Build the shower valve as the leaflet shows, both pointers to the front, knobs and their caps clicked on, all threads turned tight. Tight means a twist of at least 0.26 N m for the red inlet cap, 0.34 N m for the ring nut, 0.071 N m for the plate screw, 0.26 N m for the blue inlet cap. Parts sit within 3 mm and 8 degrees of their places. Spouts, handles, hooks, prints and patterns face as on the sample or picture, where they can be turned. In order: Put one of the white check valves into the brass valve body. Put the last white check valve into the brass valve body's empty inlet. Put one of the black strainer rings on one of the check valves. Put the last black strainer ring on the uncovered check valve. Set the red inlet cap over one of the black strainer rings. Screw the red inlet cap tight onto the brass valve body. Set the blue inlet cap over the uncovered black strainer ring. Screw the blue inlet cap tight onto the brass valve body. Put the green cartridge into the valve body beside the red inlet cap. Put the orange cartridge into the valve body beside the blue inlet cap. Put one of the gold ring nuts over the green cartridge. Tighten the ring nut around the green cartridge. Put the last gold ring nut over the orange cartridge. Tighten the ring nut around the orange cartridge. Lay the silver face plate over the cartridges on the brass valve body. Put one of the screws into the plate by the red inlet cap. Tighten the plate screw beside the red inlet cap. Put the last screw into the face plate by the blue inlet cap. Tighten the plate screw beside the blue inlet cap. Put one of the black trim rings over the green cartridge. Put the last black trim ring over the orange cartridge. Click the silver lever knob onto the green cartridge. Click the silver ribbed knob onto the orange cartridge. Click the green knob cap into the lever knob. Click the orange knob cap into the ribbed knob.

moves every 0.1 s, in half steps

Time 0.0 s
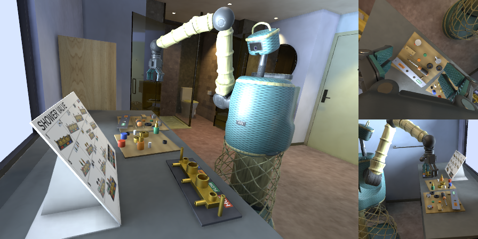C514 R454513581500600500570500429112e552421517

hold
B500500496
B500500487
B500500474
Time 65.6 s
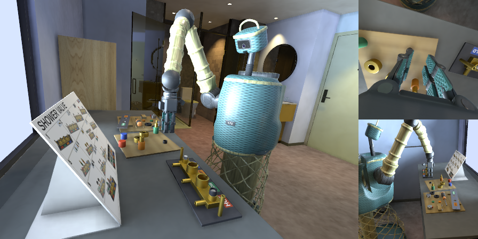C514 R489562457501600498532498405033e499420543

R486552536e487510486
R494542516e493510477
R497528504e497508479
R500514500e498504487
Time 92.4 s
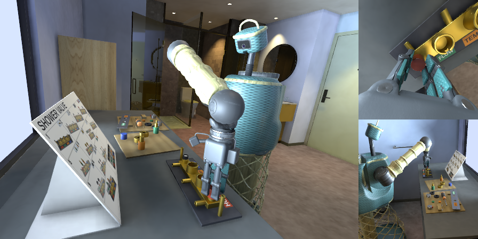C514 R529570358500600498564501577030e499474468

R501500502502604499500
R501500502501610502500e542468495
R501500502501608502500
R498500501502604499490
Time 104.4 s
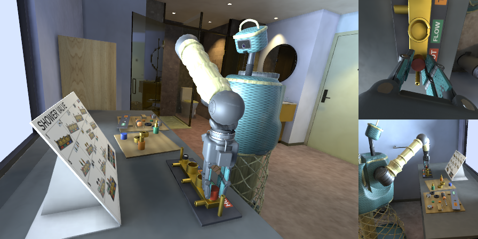C514 R529570358501600499600499497029e507468467

R498500501501580502500e534478497
R498500501501552502500
R498500501501526502500
R498500501501508502500
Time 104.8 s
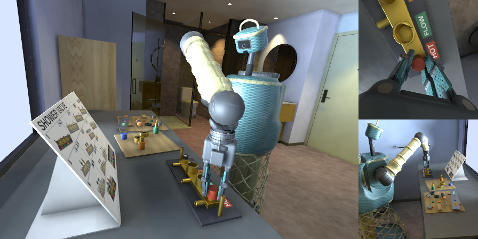C514 R529570358501600499593499464029e512464466

hold
hold
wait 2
R498500501501454502510
R500500500501408502506
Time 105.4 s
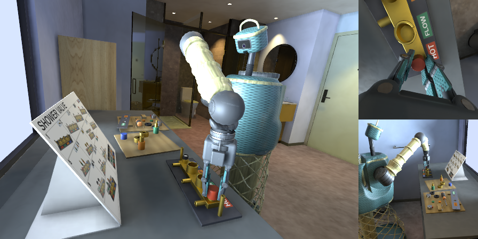C514 R529570358501600499597499477031e510465467

R500500500500394500500e454534502
R502500499500392500500
R500498500500392500500e457536503
R502498499500398500500
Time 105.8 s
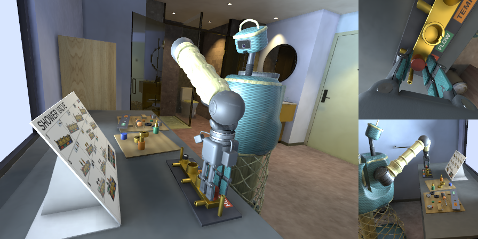C514 R529570358500600499583500556035e501472467

R500500500498420501500
R500500500498454501487
R503500501500520500500e502498499
R501500502502578499500
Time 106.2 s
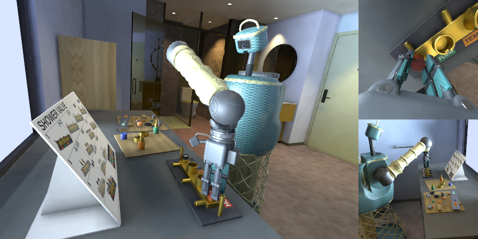C514 R529570358500600499564501577030e498475468

R501502502500604500500
R500502500502608499500e540468496
R500502500502608499490
R500502500502606499500e544474494
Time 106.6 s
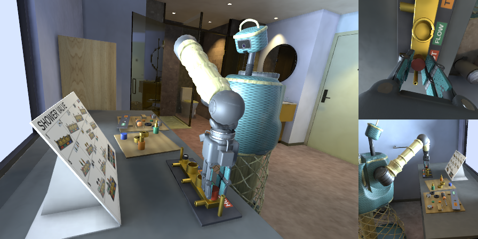C514 R529570358500600498600500508029e506467467

R498502501503582501500
R498502501502546499510
R498502501502482499506
R500500500500422500500e462526500
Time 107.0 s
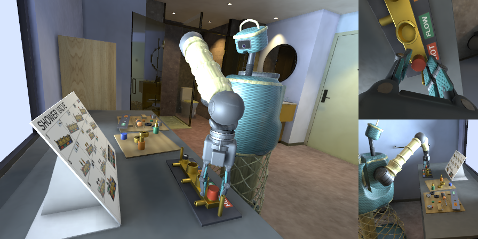C514 R529571358500600499598499478039e510465467

R500498500500396500500
R500500500500392500500
R502500499500394500500e457536503
R502498499500398500500
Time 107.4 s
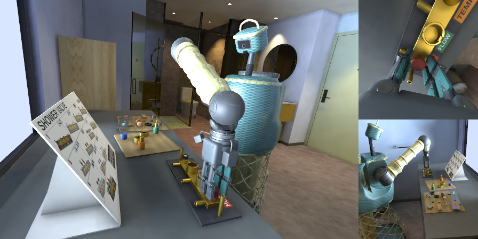C514 R529570358500600499583500556035e500473467

R500500500500420500500
R503500501500454500486
R503500501500520500500e503498501
R500500500500578500500
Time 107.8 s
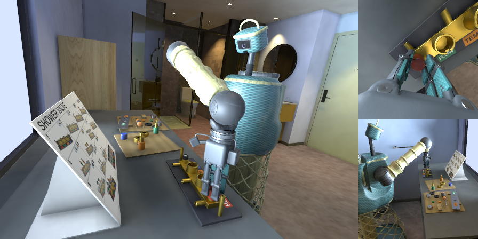C514 R529571358500600499564501577030e498475467

R501500502500602500500
R500500500500610500500e539466497
R500500500500610500500
R498500501500604500490e542470495
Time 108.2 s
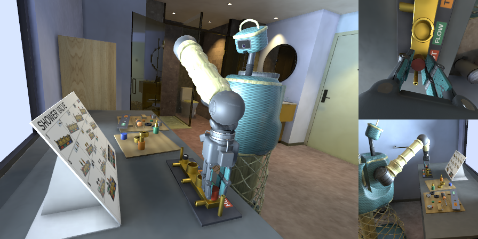C514 R529570358500600499598500517029e506468467

R498500501501580502500
R498500501500546500510
R498500501500482500506
R500500500501422502500e465524501
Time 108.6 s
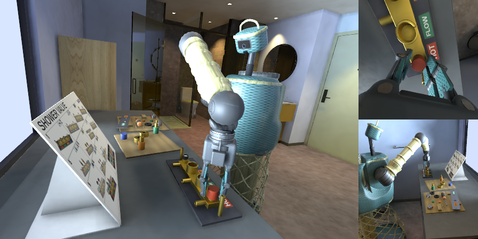C514 R529571358500600499598499479039e510465467

R500500500500396500500
R500500500500392500500
R503498501500394500500e460534504
R504498498500398500500
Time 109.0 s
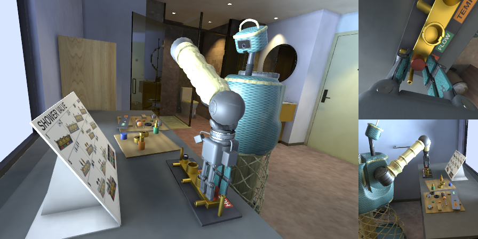C514 R529570358500600499583501555035e500472467

R499500498500420500500
R500500500500454500487
R503500501500518500500e501498502
R500500500500578500500
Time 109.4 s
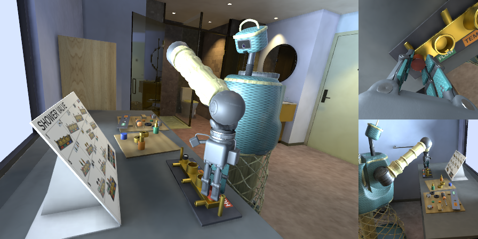C514 R529571358500600499564501577029e497475467

R500502500500604500500
R500502500500608500500e539468497
R500502500500608500490
R498502501500604500500e542470495
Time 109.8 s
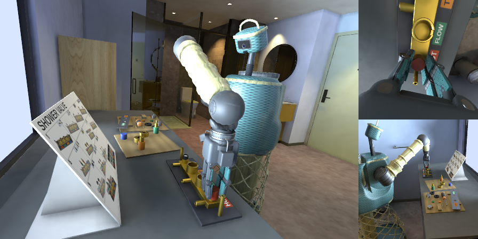C514 R529570358500600499598500518029e506468467

R498502501501580502500
R498502501503552501500
R498502501502528499500
hold
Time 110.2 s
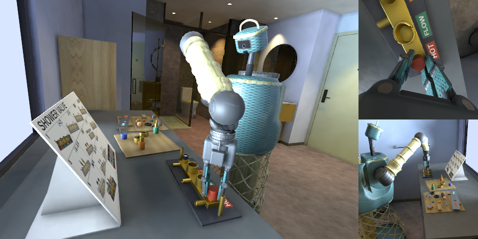C514 R529570358500600499593499464029e512464466

hold
R500500500500500500500
hold
hold
hold
R500500500500500500500
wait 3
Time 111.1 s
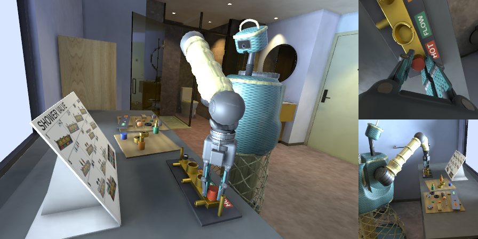C514 R529570358500600499593499463029e512464466

R500500500500492500510
R500500500500452500506e465524501
R500500500500412500500
R496502502500396500500e451536504
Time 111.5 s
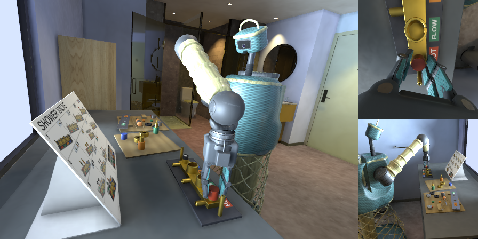C514 R529571358500600499600500507035e506468467

R501500502500392500500
R502500499500392500500
R502500499500398500500e463534502
R500500500500420500500
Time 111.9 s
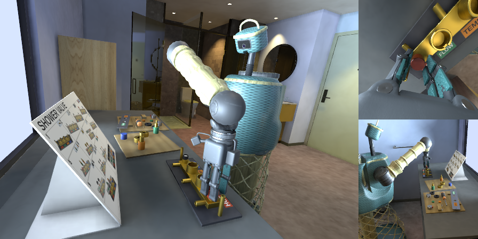C514 R529571358500600499571501571035e497475467

R500500500500456500487
R502498499500520500500
R500500500500578500500e521478498
R501500502500602500500
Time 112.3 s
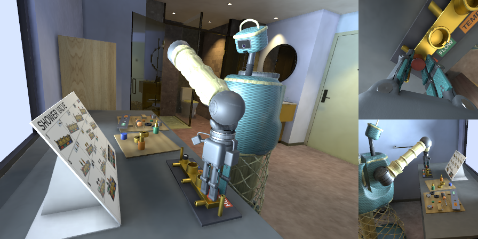C514 R529571358500600499577501564029e498475467

R501500502500608500500
R501502502500608500500e540468496
R500500500500458500490
hold
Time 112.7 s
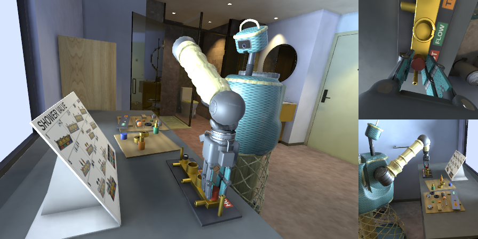C514 R529571358500600499596500530030e503470467

hold
hold
hold
R500500500500494500510
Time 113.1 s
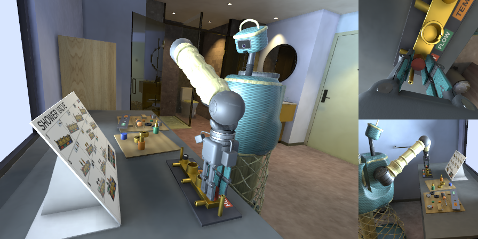C514 R529571358500600499590500543029e501472467

R500500500500494500506
hold
hold
hold
hold
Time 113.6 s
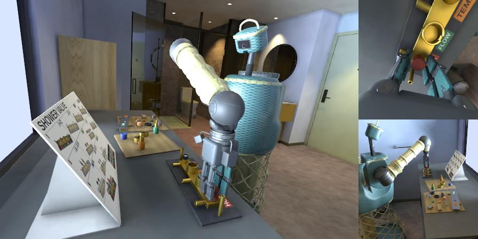C514 R529571358500600499589500545035e500472467

hold
R499482503
R496464506
R485448519500498500500
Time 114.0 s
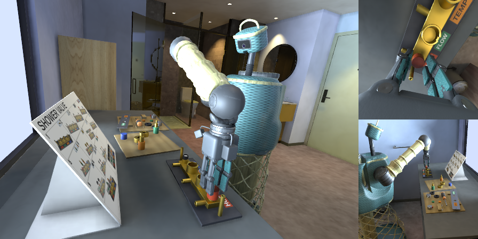C514 R528566359500600499589500546035e500470469

R468444535e471468541
R446450559500496500500e450462562
R429464579502494499500e437462577
R421476589502492499500e433468586
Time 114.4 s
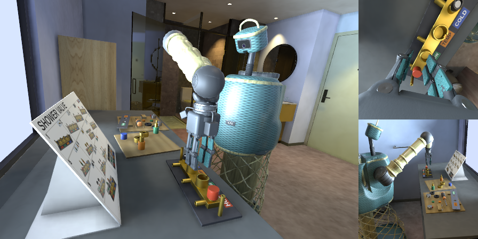C514 R515556373500600499587500549035e491462482

R418490593502492499500e432476589
R416498594502494499500e434480590
R415498595500494500500e436484593
R417498596500494500500e439490594
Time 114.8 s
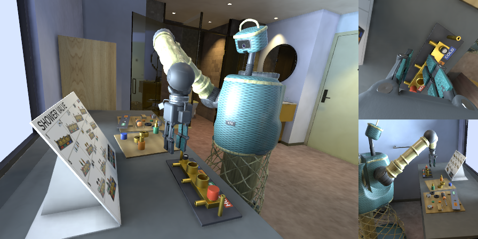C514 R497555394501600498585501553035e476457502

R417498596503494501500e443494594
R416498594503494501500e448498594
R416500594502494499500e451502597
R416498594502492499500e455506600
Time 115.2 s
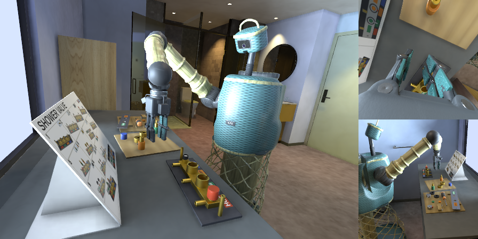C514 R479555415501600498582500557035e463456524

R416498594503492501500e459510600
R416498594501494502500e463512602
R418498593501494502500e467514601
R416498594502494499500e469520602
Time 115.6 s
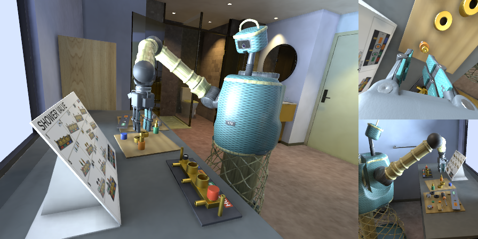C514 R460555436500600498579501562035e455459547

R416498594502494499500e473524600
R416500594503494501500e475528601
R417506591501494502508e479532595
R426522582501494502500e482536582
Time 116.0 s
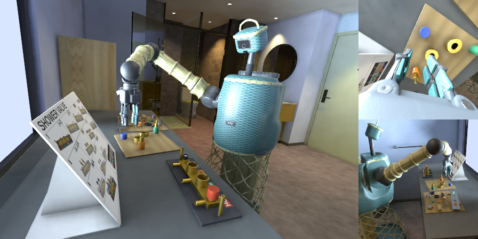C514 R444555454501600498576501565038e449466570

R435536572503494501500
R455548549503492501500
R475552527500494500500
R488542512500496500500
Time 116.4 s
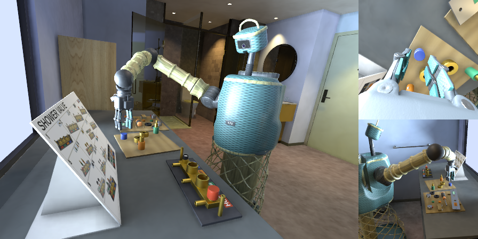C514 R433567466501600498573500569043e445473580

R495528504501496502500
R500514500
hold
hold
hold
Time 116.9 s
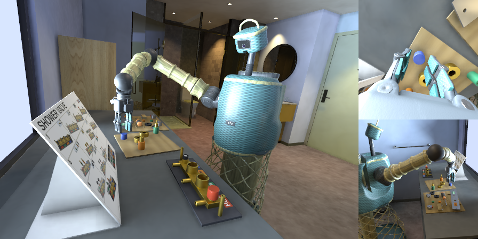C514 R433570466500600499572501570043e445474580

R503506501e496508502
R504512503
R503520501
R502524499
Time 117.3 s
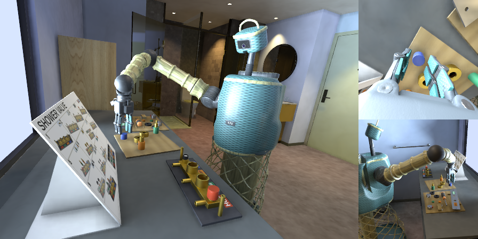C514 R433572467500600499572501570043e444475580

R502524499
R500518500
R500512500
R502506499
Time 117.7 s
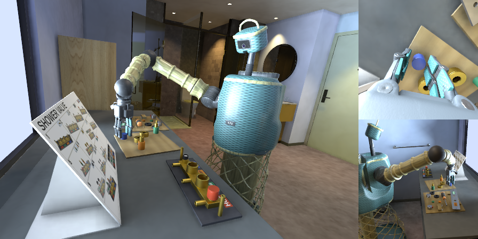C514 R433577466500600499572501570043e444477578

hold
hold
R500500500500500500479
hold
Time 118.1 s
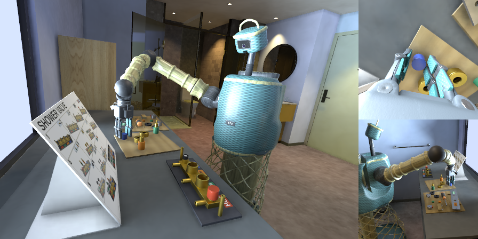C514 R433577466500600499572501570040e444477578

hold
hold
hold
hold
R502482499502500499490
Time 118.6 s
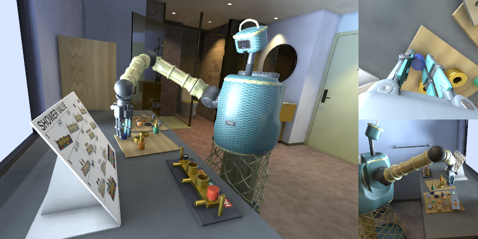C514 R433577466500600499572500570030e443477578

R504462498e503492507
R509440496500498500500e509486509
R515426490500496500500e514474506
R534414475500494500500e517464489
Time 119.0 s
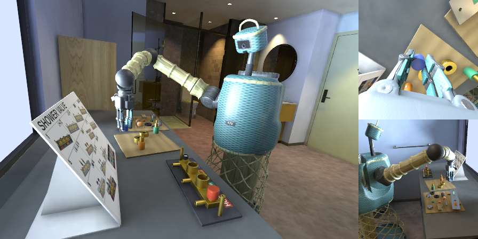C514 R435563465501600499570500571029e445473580

R555414458501492502500e520456473
R577438443501492502500e522454449
R592466433502494499500e521460432
R598490428499494498500e519466420
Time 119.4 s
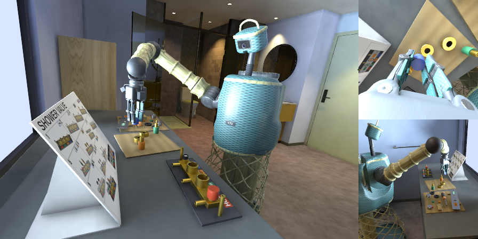C514 R453551452500600500566500575029e450463569

R599504425499492498500e519472415
R600510427499492498500e521476410
R600510427499494498500e523480409
R601508424497494499500e526482407
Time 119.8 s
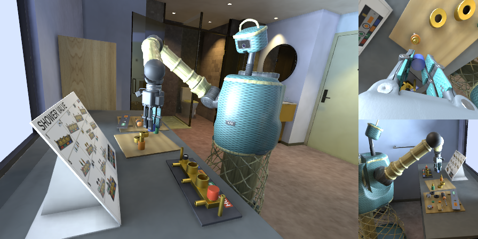C514 R475552435500600500562500579029e455457550

R599510425498494501500e531486407
R600510427500492500500e534488406
R598510428499492498500e537492407
R593512431499494498500e537496411
